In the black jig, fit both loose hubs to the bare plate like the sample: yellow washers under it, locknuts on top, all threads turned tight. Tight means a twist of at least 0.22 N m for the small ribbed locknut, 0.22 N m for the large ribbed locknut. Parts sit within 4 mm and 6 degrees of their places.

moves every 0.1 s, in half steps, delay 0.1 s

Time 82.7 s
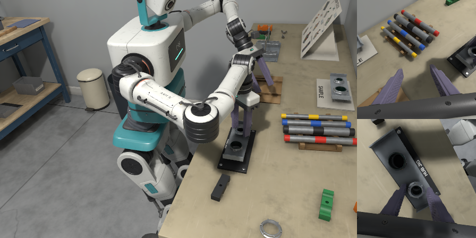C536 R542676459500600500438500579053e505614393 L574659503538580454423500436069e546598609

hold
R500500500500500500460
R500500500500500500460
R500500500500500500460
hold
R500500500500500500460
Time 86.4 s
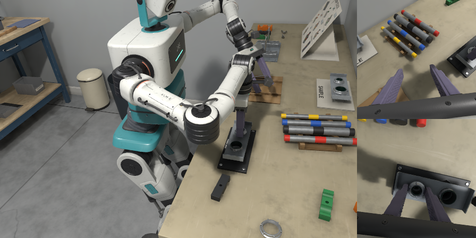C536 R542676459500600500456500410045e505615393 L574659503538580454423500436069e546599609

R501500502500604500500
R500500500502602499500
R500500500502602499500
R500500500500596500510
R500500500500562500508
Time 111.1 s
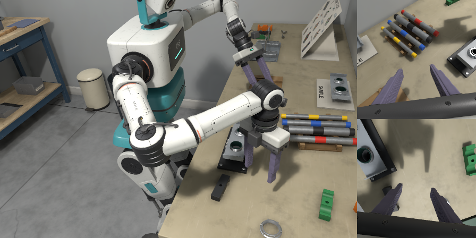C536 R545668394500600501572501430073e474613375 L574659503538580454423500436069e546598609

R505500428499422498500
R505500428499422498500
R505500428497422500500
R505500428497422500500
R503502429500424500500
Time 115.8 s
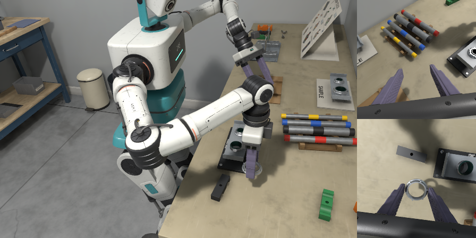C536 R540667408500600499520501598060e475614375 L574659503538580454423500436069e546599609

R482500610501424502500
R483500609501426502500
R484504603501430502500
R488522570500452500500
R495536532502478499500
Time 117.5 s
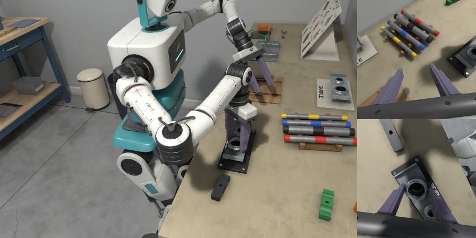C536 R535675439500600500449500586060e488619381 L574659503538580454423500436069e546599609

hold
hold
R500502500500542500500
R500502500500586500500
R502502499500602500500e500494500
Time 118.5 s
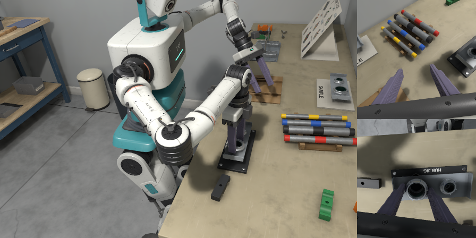C536 R535675438500600500568500573060e487619381 L574659503538580454423500436069e546599609

R499502498500602500500
R500502500500602500500
R500502500500604500500
R500502500500604500500
R500502500500604500500
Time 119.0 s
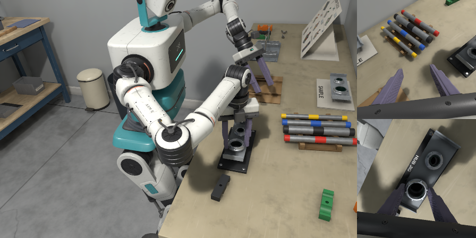C536 R535676438500600500599500485060e487621381 L574659503538580454423500436069e546599609

R500502500500604500500e499496498
R500502500500604500500
R500502500500602500500
R500502500500602500500
R500502500500604500500
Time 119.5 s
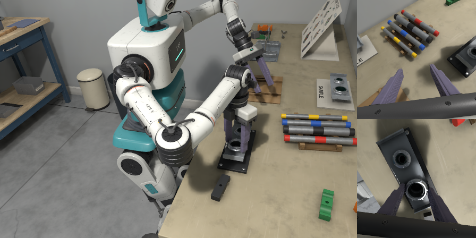C536 R535676438500600500544500410060e488621381 L574659503538580454423500436069e546599609

R500502500500604500500
R500500500500604500500
R500500500500604500500
R500500500500604500500
R500500500500602500500e499498498
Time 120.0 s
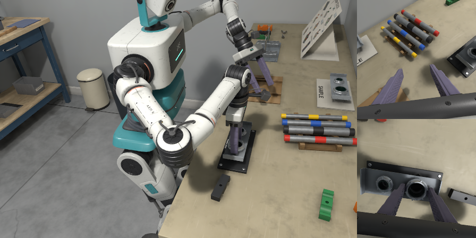C536 R535676439500600500450500414060e488622382 L574659503538580454423500436069e546599609

R500500500500602500500
R502500499500604500500
R502500499500604500500
R502500499500604500500
R500500500500596500510
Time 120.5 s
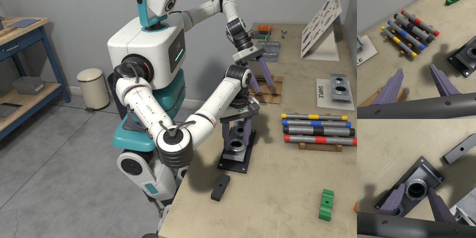C536 R535676439500600500400500493060e488623382 L574659503538580454423500436069e546599609

R500500500500560500508
R500500500500522500500
hold
hold
hold
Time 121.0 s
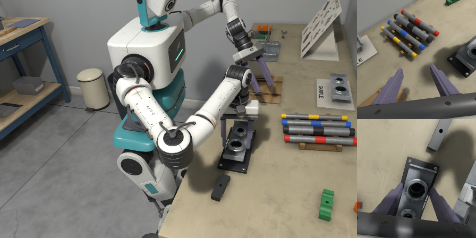C536 R535676439500600500402500520068e488623382 L574659503538580454423500436069e546599609

R500500500500492500500
R500500500500454500500
R500500500500412500500
R500500500500392500500e500490497
R500500500500388500500
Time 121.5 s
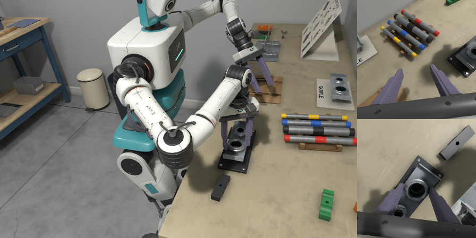C536 R535676439500600500406500466068e488622382 L574659503538580454423500436069e546599609

R500500500502388499500
R500500500502390499500
R500502500500390500500
R500500500500388500500
R500500500500388500500
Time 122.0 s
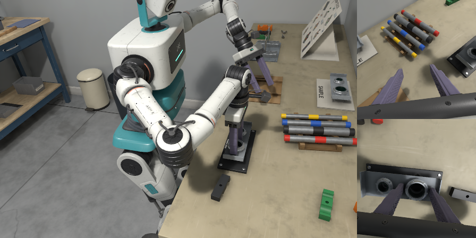C536 R535676439500600500483500401068e488622381 L574659503538580454423500436069e546599609

R500500500500388500500e498492497
R500500500500388500500
R502500499500390500500
R502500499500390500500
R500500500500388500500
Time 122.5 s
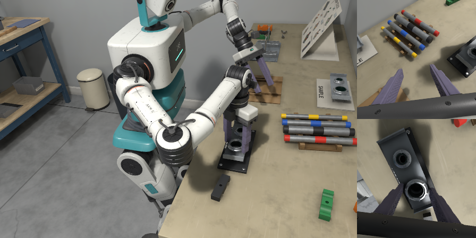C536 R535676438500600500576500436068e488621381 L574659503538580454423500436069e546599609

R500500500500388500500
R500500500500390500500
R500500500500390500500
R500500500500388500500
R500500500500388500500e498492497
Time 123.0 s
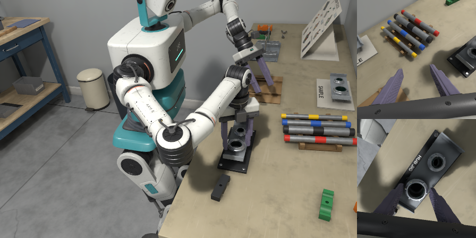C536 R535676438500600500594500534068e488620381 L574659503538580454423500436069e546599609

R500500500500388500500
R500500500500388500500
R500500500500390500500
R500500500500390500500
R498500501500388500500
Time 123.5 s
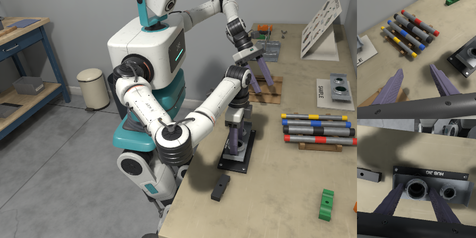C536 R535676438500600500518500598068e487619381 L574659503538580454423500436069e546599609

R500500500500388500500
R500500500500396500500
R500500500500436500500
R500500500500478500500
hold
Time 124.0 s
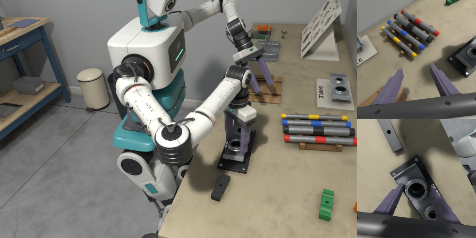C536 R535676439500600501449499586068e487619381 L574659503538580454423500436069e546599609

R500500500500500500460
R500500500500500500460
R500500500500500500460
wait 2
R500500500500500500490
R500500500500500500490
R500500500498500501490
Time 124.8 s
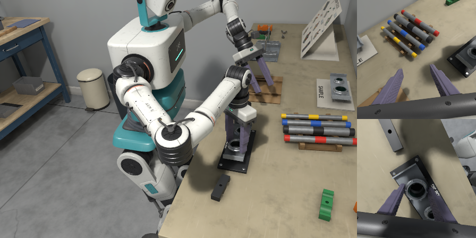C536 R535676439500600501449499586060e487619381 L574659503538580454423500436069e546599609

hold
hold
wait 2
R500500500500544500500e498494497
R500500500500586500500
R500500500500602500500
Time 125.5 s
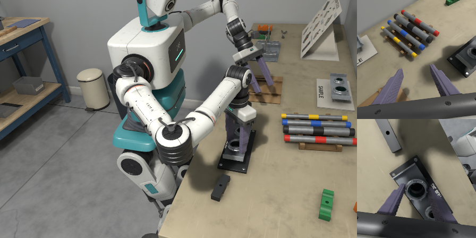C536 R535676439500600500470499595060e487619381 L574659503538580454423500436069e546599609

R500500500500604500500
R500500500500604500500
R500500500500602500500
R500500500500602500500
R500500500498604501500
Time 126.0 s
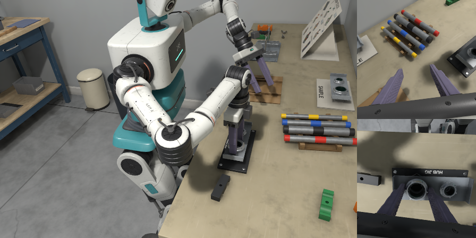C536 R535676438500600500561500579060e487620381 L574659503538580454423500436069e546599609

R500500500498604501500
R500500500500604500500e499496498
R500500500500604500500
R500500500500604500500
R500500500500604500500
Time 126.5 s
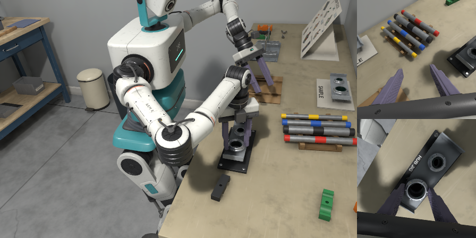C536 R535676439500600500600500494060e487620381 L574659503538580454423500436069e546599609

R500500500500604500500
R502500499500602500500
R503500500500602500500
R503500500500604500500
R502500499500604500500e499498498
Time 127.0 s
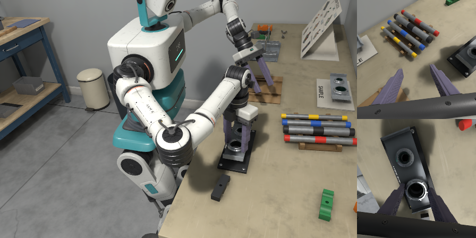C536 R535676439500600500552500414060e488622382 L574659503538580454423500436069e546599609

R502500499502604499500
R502500499502604499500
R503500500500604500500
R503500500500604500500
R502500499500604500500
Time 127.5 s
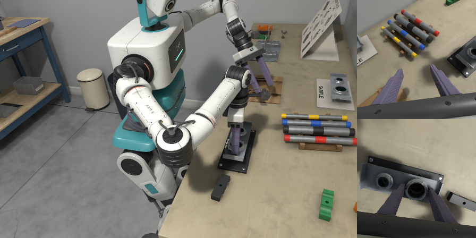C536 R535676439499600500458500409060e488622382 L574659503538580454423500436069e546599609

R502500499500604500500
R502500499500604500500
R502500499499604498500e499496498
R502500499499604498500
R502498499500596500510
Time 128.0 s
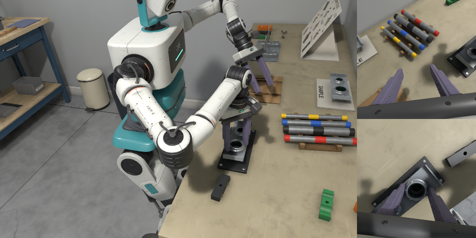C536 R535676439500600500401500484060e488623382 L574659503538580454423500436069e546599609

R502498499500560500508
R502498499499522498500
hold
hold
hold
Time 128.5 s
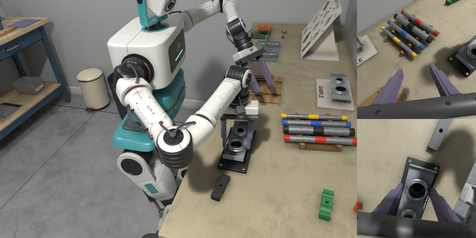C536 R535676438500600500402500520068e488623382 L574659503538580454423500436069e546599609

R498502501500492500500
R498502501500454500500
R500500500501412502500
R500500500501392502500
R500500500502388499500
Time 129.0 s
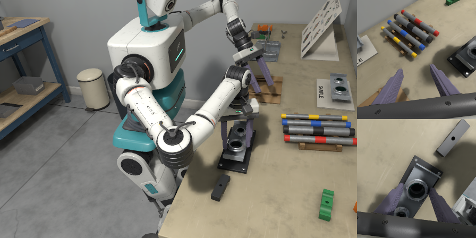C536 R535676438499600500403499477068e488623382 L574659503538580454423500436069e546599609

R500500500502388499500
R500500500500388500500
R500500500500388500500
R502498499499390498500e500488497
R502500499499390498500
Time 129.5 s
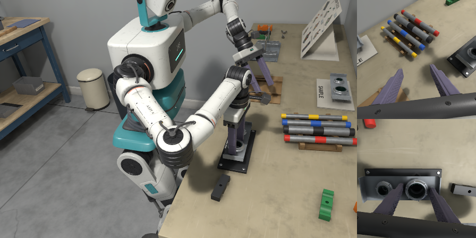C536 R535676439500600500472500404068e488621381 L574659503538580454423500436069e546599609

R500500500500388500500
R500500500501388502500
R500500500500390500500
R500500500500390500500
R500500500500388500500
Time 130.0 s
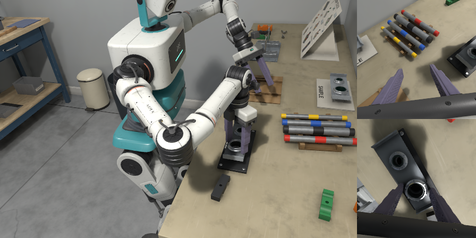C536 R535676439500600500569500427068e488621381 L574659503538580454423500436069e546599609

R500500500500388500500
R500500500500388500500
R500500500500388500500
R500500500500390500500e499490498
R500500500500390500500
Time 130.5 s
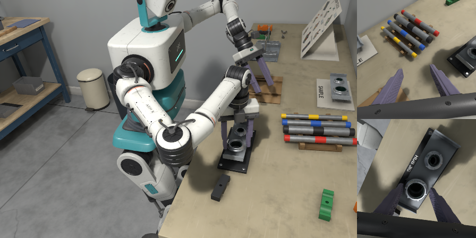C536 R535676439500600500597500524068e488620381 L574659503538580454423500436069e546599609

R500500500500388500500
R498500501500388500500
R500500500500388500500
R500500500500388500500
R500500500498390501500
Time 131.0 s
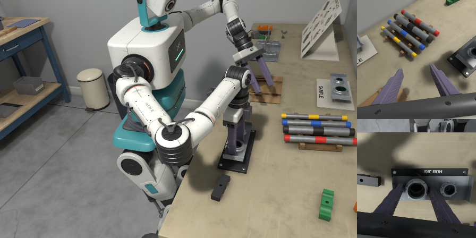C536 R535676439500600500528499596068e487619381 L574659503538580454423500436069e546599609

R500500500498390501500
R500500500500396500500
R499500498500434500500
hold
R500500500
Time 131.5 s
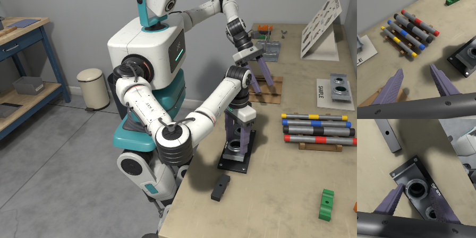C536 R535676438500600500450500586068e488619381 L574659503538580454423500436069e546599609

R501500502500500500460
R500500500500500500460
R500500500500500500460
R500500500500500500460
R500500500500500500490
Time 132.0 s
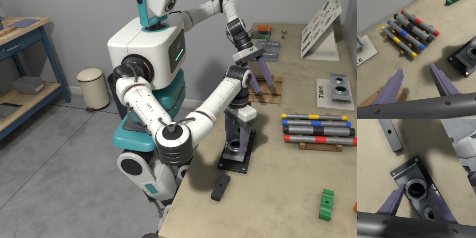C536 R535676439500600500449500586060e488619381 L574659503538580454423500436069e546599609

R500500500500500500490
R500500500500500500490
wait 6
R500500500500548500500e499494498
R500500500500594500500
R500500500500610500500
R500500500500610500500
R500500500500612500500
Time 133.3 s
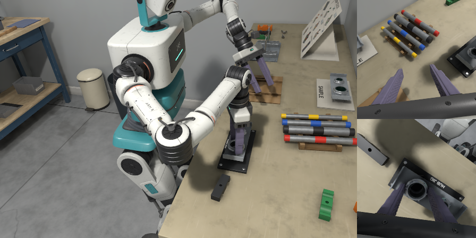C536 R535676439500600500513500599060e487619381 L574659503538580454423500436069e546599609

R500500500500612500500
R500500500500610500500
R500500500500610500500
R500500500500612500500e499496498
R501500502500612500500
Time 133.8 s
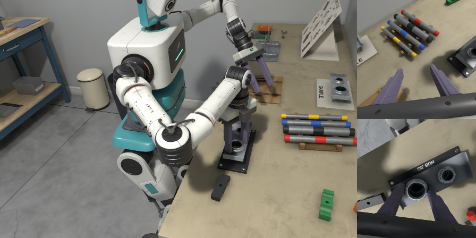C536 R535676438500600500592500539060e487620381 L574659503538580454423500436069e546599609

R501500502500612500500
R501500502500612500500
R503500500500612500500
R503500500500612500500
R503500500500612500500
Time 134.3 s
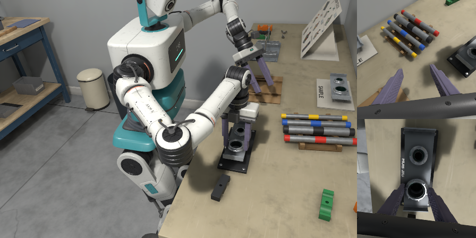C536 R534676438500600500580500440060e488621381 L574659503538580454423500436069e546599609

R503500500500610500500
R503500500500610500500e498498497
R503500500499612498500
R502500499499612498500
R502500499502612499500
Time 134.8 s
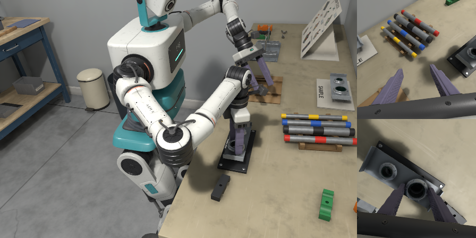C536 R534677439499600500488500401060e488622382 L574659503538580454423500436069e546599609

R502500499502612499500
R502500499500612500500
R502500499500612500500
R502500499500612500500
R502500499500612500500e500498500
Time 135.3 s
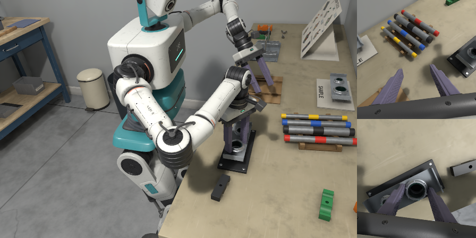C536 R534677439500600500408500461060e488623382 L574659503538580454423500436069e546599609

R502500499500604500510
R502500499500566500508
hold
hold
R500500500500492500500
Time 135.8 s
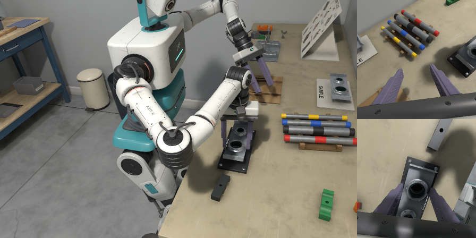C536 R535677438500600500402500520068e488623382 L574659503538580454423500436069e546599609

R500500500500454500500
R500500500500412500500
R498500501500392500500
R498500501500388500500
R500500500500388500500
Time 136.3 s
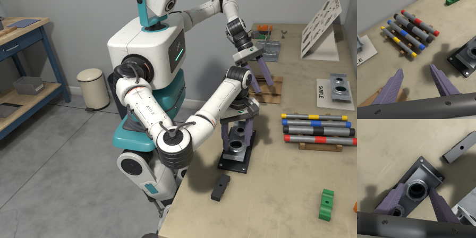C536 R535677439500600500410500457068e488623382 L574659503538580454423500436069e546599609

R500500500500388500500
R500500500502388499500
R500500500502390499500e499488498
R500500500500390500500
R500498500500388500500
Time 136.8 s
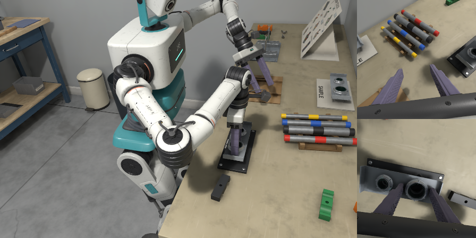C536 R535677439500600500492500400068e488621381 L574659503538580454423500436069e546599609

R500500500500388500500
R502500499500390500500
R502500499500390500500
R500500500500388500500
R500500500500388500500
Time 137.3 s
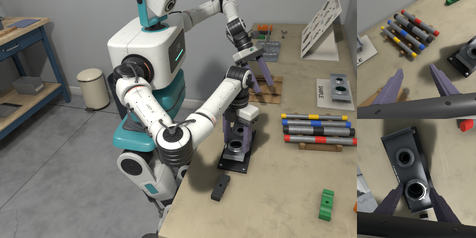C536 R535677439500600500582500443068e488621381 L574659503538580454423500436069e546599609

R500500500500388500500
R500500500500390500500
R500500500500390500500
R500500500500388500500e496490495
R500500500500388500500
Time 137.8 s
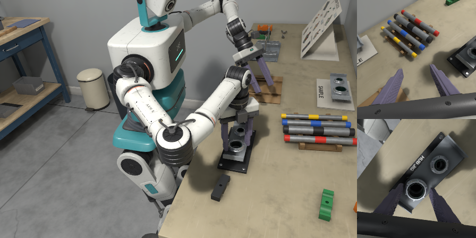C536 R535677439500600500590500543068e488620381 L574659503538580454423500436069e546599609

R500500500500388500500
R500500500500388500500
R500500500500390500500
R500500500500390500500
R500500500500388500500
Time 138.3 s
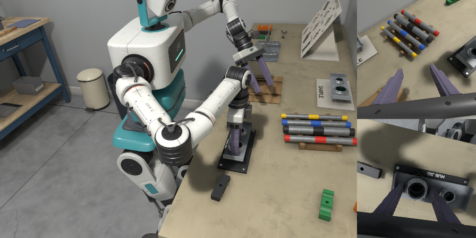C536 R535677439500600500508500600068e487619381 L574659503538580454423500436069e546599609

R500500500498396501500
R500500500498436501500
R500500500500476500500
hold
R500500500500502500460
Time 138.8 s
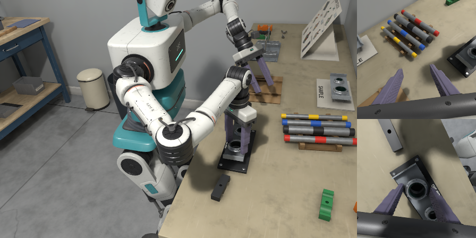C536 R535677438500600500449500586068e488619381 L574659503538580454423500436069e546599609

R500500500500502500460
R500500500500500500460
R500500500500500500460
R500500500500500500490
R500500500500500500490
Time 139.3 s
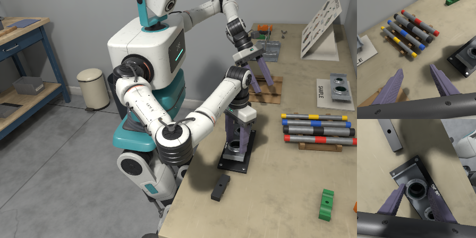C536 R535677439500600500450500586060e488619381 L574659503538580454423500436069e546599609

R500500500500500500490
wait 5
R500500500500546500500
R500500500500594500500
R500500500500610500500e499496498
R500500500500610500500
R500500500500612500500
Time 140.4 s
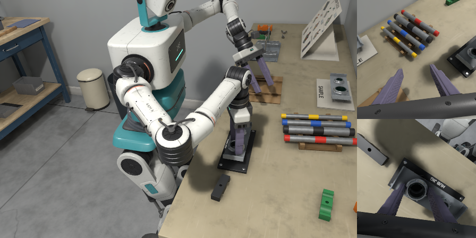C536 R535677439500600500512500599060e487619381 L574659503538580454423500436069e546599609

R500500500500612500500
R500500500500610500500
R500500500500610500500
R500500500500612500500
R501500502500612500500
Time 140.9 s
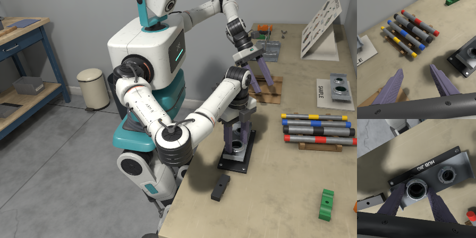C536 R535677438500600500592500539060e487620381 L574659503538580454423500436069e546599609

R501500502500612500500e500500500
R501500502500612500500
R501500502500612500500
R503500500500612500500
R503500500500610500500
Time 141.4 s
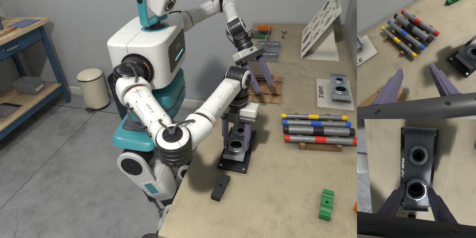C536 R534677438500600500580500440060e488621381 L574659503538580454423500436069e546599609

R503500500502610499500e500496500
R503500500502612499500
R503500500500612500500
R503500500500612500500
R503500500499612498500
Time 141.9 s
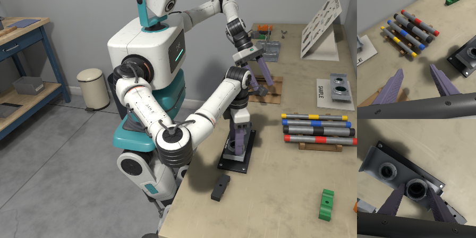C536 R534677439499600500488500401060e488622382 L574659503538580454423500436069e546599609

R503500500499612498500
R502500499502612499500
R502500499502612499500
R502500499500612500500
R502500499500612500500
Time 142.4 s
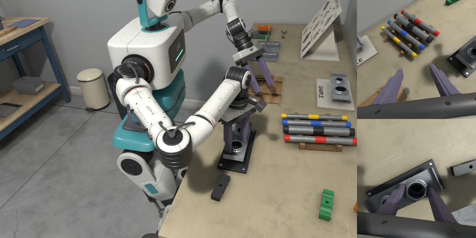C536 R534677439500600500408500461060e488624382 L574659503538580454423500436069e546599609

R502498499500604500510e500498500
R502498499500564500508
R502498499499524498500
hold
R500502500500492500500
